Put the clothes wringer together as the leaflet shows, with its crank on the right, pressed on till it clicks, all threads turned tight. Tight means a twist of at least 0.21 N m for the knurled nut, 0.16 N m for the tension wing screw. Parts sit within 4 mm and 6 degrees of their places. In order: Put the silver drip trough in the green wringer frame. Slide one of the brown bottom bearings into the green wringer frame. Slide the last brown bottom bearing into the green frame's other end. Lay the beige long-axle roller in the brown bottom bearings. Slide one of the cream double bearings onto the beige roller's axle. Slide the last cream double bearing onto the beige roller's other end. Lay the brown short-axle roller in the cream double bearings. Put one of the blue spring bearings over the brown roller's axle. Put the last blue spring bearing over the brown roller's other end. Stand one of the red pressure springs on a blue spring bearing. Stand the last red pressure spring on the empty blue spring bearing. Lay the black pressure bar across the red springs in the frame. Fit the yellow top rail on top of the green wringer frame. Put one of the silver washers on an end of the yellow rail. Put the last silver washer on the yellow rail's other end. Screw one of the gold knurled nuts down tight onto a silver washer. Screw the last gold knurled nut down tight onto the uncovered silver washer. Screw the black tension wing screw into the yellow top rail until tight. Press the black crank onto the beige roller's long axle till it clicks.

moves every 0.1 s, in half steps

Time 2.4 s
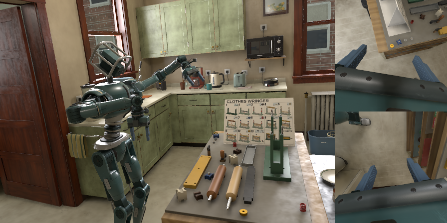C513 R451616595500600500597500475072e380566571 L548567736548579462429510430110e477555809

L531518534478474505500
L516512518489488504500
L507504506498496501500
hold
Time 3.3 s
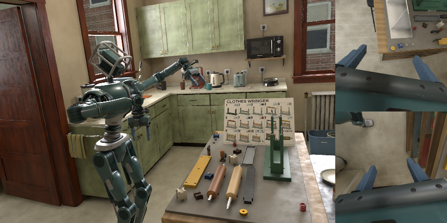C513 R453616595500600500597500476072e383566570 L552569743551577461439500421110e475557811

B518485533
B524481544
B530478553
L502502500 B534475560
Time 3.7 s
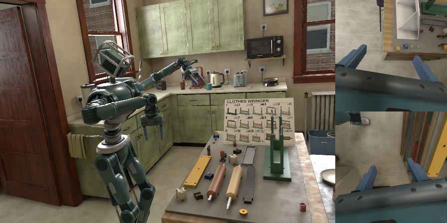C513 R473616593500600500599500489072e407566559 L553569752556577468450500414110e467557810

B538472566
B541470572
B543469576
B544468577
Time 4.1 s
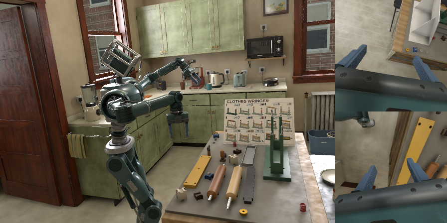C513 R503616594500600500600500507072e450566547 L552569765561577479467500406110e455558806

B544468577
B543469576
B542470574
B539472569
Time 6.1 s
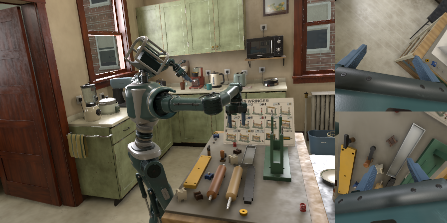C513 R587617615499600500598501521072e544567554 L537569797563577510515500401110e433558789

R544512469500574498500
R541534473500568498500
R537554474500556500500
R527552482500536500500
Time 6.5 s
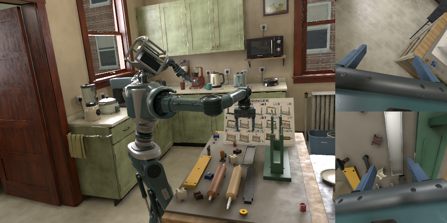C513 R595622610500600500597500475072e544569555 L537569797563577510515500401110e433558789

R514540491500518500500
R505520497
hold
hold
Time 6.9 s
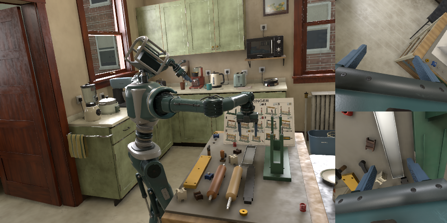C513 R598629608499600500593500463072e545570555 L537569797563577510515500401110e433558789

hold
hold
R502522500e500498502
R502546500e501504502
R502564499e505512505
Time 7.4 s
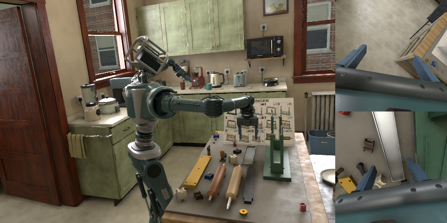C513 R598635608500600500593500463072e545570555 L537569797563577510515500401110e433557789

R503576497500502500500
R502578499
R502574499
R502560499
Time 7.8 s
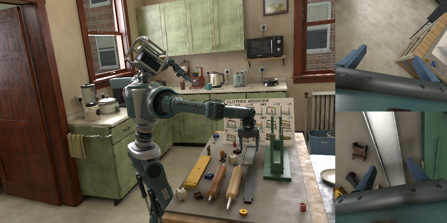C513 R599652607500600500593500463072e546575557 L537569797563577510515500401110e434558789

R500546500
R500530500
R500516500
hold
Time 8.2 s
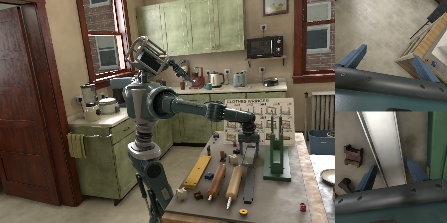C513 R599658607500600500593500463072e547577559 L537569797563577510515500401110e434558789

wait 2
R500500500
R500500500500500500495
hold
R500500500500500500495
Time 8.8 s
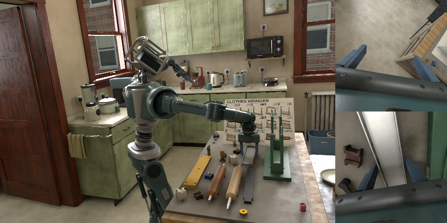C513 R599658607500600500593500463063e547577559 L537569797563577510515500401110e434558789

hold
R500500500500500500495
hold
R500500500500500500495
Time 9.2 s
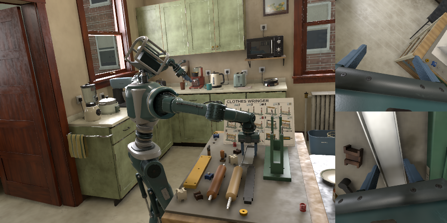C513 R599658607500600500593500463056e547577559 L537569797563577510515500401110e434558789

hold
R500498500
R500486500
R502470500500500500495
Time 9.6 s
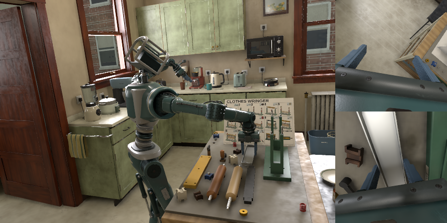C513 R599656607500600500593500463055e547577558 L537569797563577510515500401110e434558789

R505440497
R506414491
R511392486
R514382485e492466492 Le502500500
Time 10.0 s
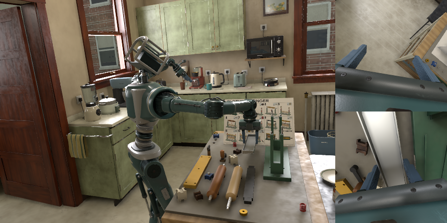C513 R601636605500600500593500463055e545573556 L537569797563577510515500401110e434558789

R516378483e493464494
R516378483
R514378483
R517380481
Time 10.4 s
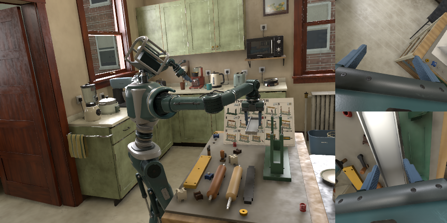C513 R605609601500600500593500463055e545566556 L537569797563577510515500401110e434558789

R527384473
R538396460
R558428440499498498500
R573464425
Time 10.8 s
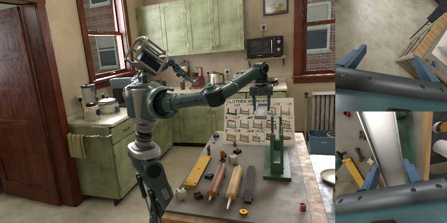C513 R615590591500600500593500464055e548559561 L537569797563577510515500401110e434558789

R574498423
R566524431
R543536457498498500500
R518534484
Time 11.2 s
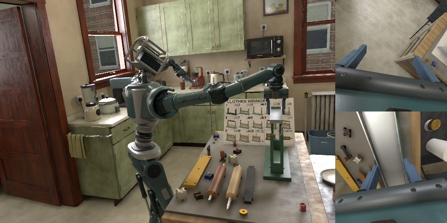C513 R626594579499600500593501464055e554558569 L537569797563577510515500401110e434558789

R505522495
R500508498
hold
hold
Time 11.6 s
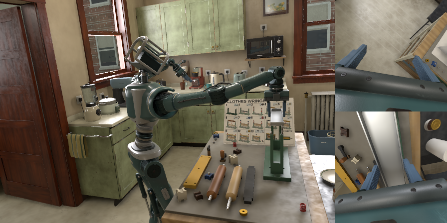C513 R626596579500600500593500464055e554559569 L537569797563577510515500401110e434558789

R500530500
R500564502e494520484
R500594500
R500608500
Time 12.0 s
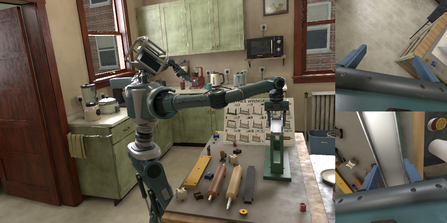C513 R626609579500600500593500464055e553563566 L537569797563577510515500401110e434558789

R500614502500500498500
R500612502
R500610502
R500600502502502499500
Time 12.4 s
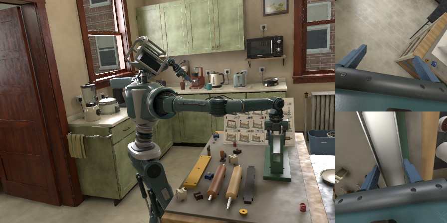C513 R626637579501600500593499464055e552573565 L537569797563577510515500401110e434558789

R500574502
R498546501500500500500
R500522502
hold
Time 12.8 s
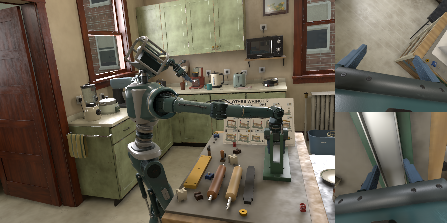C513 R626646579501600500593499464055e553577566 L537569797563577510515500401110e434558789

hold
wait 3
R498496500
hold
hold
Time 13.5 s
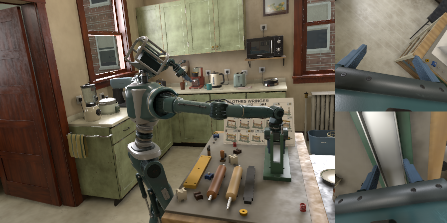C513 R626646579501600500593499464055e552577565 L537569797563577510515500401110e434558789

hold
R500506498497500493500
R502512499497500487500
R502518499497500487500
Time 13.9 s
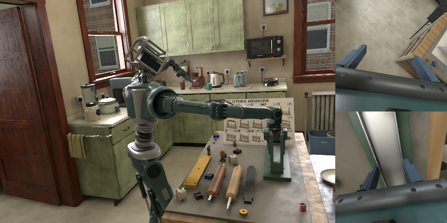C513 R626647579504600499593496464055e551577563 L537569797563577510515500401110e434558789

R500520498498500489500
R498516500499500494500
R493508496
R491502496
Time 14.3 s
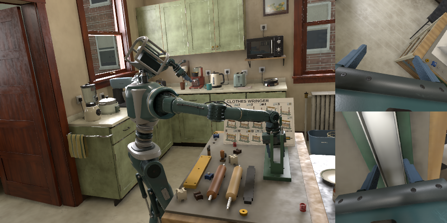C513 R626651578511599498593489464055e549578561 L537569797563577510515500401110e434558789

R491500496
R492500498500500500500
hold
hold
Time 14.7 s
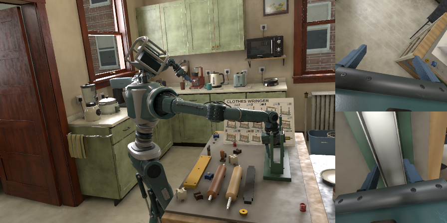C513 R625651578512599498593488464055e548578559 L537569797563577510515500401110e434558789

R499504498502500509500
R500508500503500515500
R502510500500500516500
R500508500501500515500
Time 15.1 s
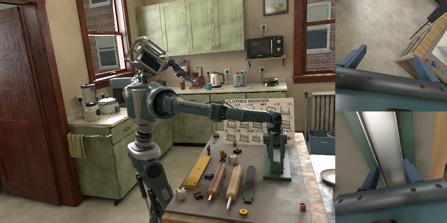C513 R626652578504600499593496464055e551579564 L537569797563577510515500401110e434558789

hold
hold
hold
R500500500500500500514
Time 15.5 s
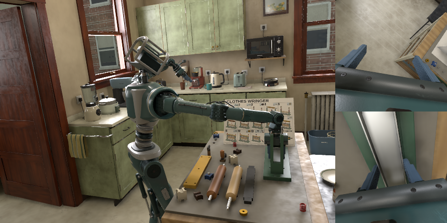C513 R626653578501600499593499464055e553580566 L537569797563577510515500401110e434558789

hold
hold
hold
R500484500
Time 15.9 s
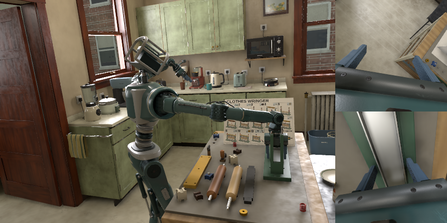C513 R626653578501600499593499464069e553580566 L537569797563577510515500401110e434558789

R500456500
R500426500
R498406500e495456486
R498394500e496456491
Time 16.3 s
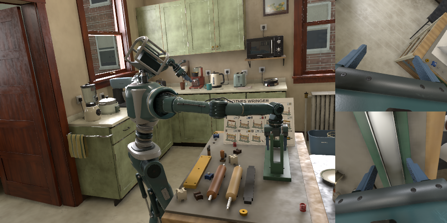C513 R626638578501600499593499464069e552573564 L537569797563577510515500401110e434558789

R500390500
R484404517
R459428544
R442460564500484500500
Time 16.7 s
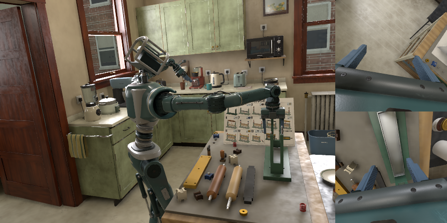C513 R621617583501600500593499464069e549567560 L537569797563577510515500401110e434558789

R436494571500456502500
R444516563500436502500
R458524548500426502500
R466524537500424502500
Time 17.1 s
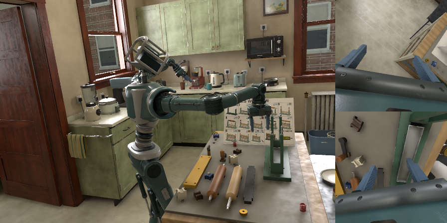C513 R610618596501600499600499506069e545568556 L537569797563577510515500401110e434558789

R472524532500424502500
R475522529500424500500
R475522529500424500500e497498497
R475522529500426502500
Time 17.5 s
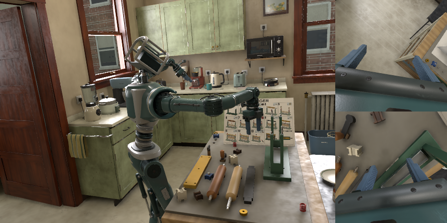C513 R604623602501600499580499560069e544569555 L537569797563577510515500401110e434558789

R475520529500426502500
R475522529500424502500
R475520527500424500500
R475522529500424500500
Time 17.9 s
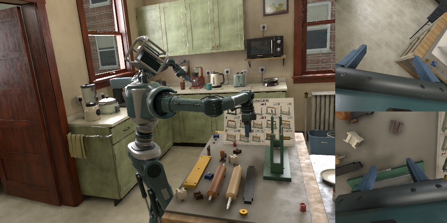C513 R598628609501600500535500594069e545570555 L537569797563577510515500401110e434558789

R475522529500426500500
R475524529500426502500
R472528530500424502500
R469536534500426500500e509502506
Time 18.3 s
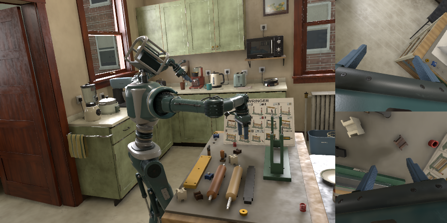C513 R592633615500600500478500598069e546572556 L537569797563577510515500401110e434558789

R466546537500430500500
R469546534500444500500
R478540524500466500500
R489526514500486500500
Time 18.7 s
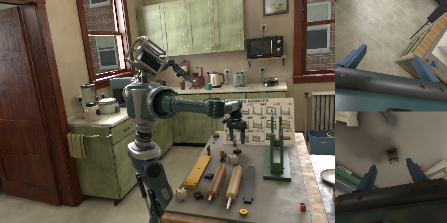C513 R586642622500600500442500582069e548573559 L537569797563577510515500401110e434558789

hold
hold
hold
R500508500500500500495
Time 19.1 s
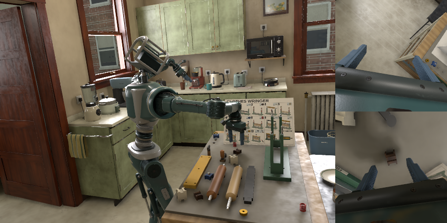C513 R586644623500600500440500580069e548574559 L537569797563577510515500401110e434558789

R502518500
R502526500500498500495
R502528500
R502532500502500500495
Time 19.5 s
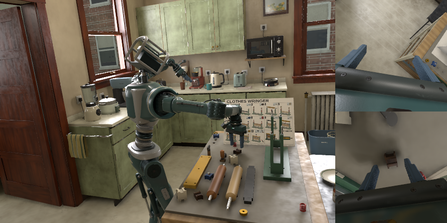C513 R586650623500600500439500579056e549575560 L537569797563577510515500401110e434558789

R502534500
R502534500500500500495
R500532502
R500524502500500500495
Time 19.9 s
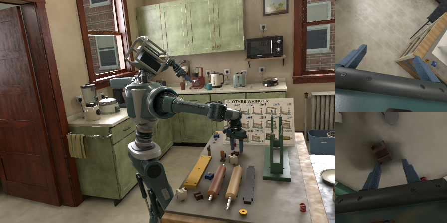C513 R586657623500600500439500579046e549578561 L537569797563577510515500401110e434558789

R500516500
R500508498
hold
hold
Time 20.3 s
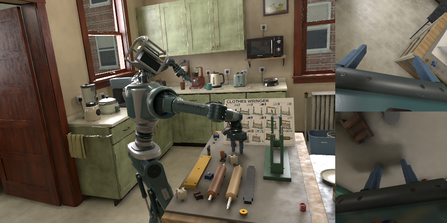C513 R586659623500600500439500579045e550579562 L537569797563577510515500401110e434558789

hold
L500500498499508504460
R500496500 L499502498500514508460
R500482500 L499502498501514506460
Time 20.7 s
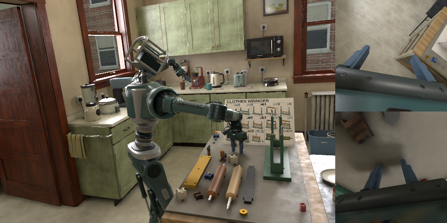C513 R586658623500600500439500579045e550579562 L537569797561579505508500400093e435557789

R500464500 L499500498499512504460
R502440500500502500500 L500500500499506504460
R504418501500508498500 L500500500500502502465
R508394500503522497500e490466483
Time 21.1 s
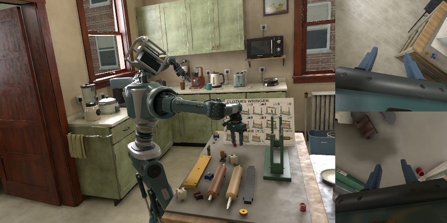C513 R587643623501600501443500582045e548575560 L537569797560580502504500400057e436557789

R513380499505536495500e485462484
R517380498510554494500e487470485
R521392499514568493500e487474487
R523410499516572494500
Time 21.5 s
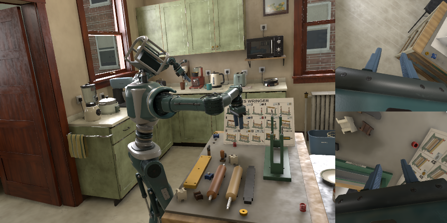C513 R591618623508599507483494598045e545568556 L537569797560580502504500400045e436557789

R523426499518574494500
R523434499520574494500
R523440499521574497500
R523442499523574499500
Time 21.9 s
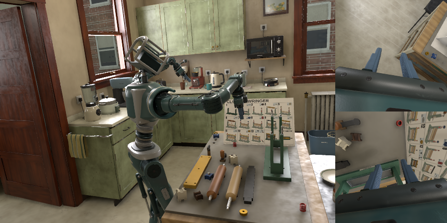C513 R596603623518597515537479590045e543565554 L537569797560580503504500400045e436557789

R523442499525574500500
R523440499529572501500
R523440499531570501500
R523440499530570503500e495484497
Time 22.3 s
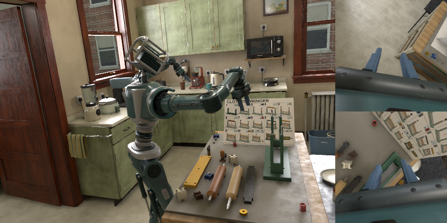C513 R601590622527593523578464552045e542564553 L537569797560580503504500400045e436557789

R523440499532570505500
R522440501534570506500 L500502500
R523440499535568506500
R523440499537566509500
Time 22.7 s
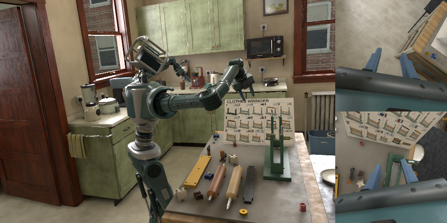C513 R605578622536589529592462503045e542561553 L537570797560580503504500400045e436557789

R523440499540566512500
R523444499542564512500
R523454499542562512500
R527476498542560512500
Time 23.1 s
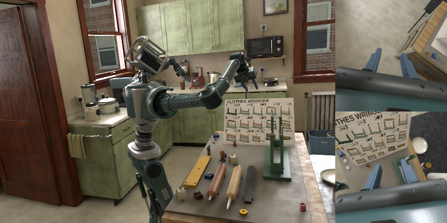C513 R611566622545581537581481444045e542559554 L537570797560580503504500400045e436557789

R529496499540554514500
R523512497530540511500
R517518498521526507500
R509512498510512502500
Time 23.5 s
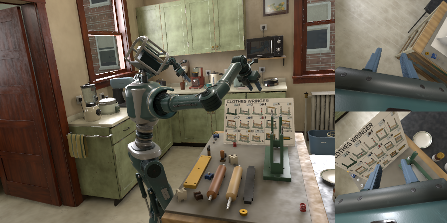C513 R616568622550577540563500422045e541561553 L537570797560580503504500400045e436557789

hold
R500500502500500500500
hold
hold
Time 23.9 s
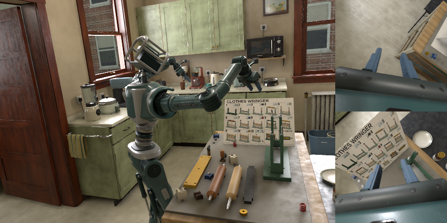C513 R616568622550577540563500422045e541561553 L537570797560580503504500400045e436557789

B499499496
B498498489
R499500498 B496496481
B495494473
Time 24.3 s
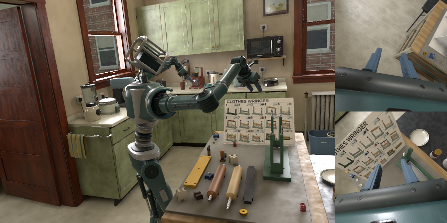C513 R614568614552577538559500420045e538561549 L542570792560580500500500400045e439557788

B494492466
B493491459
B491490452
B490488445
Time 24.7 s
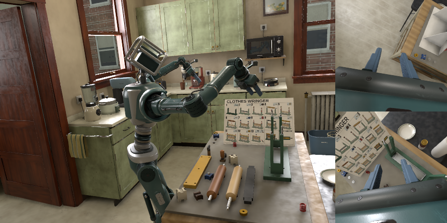C513 R605568587556577531548500412045e522561534 L558570773559580492487500401045e454557784

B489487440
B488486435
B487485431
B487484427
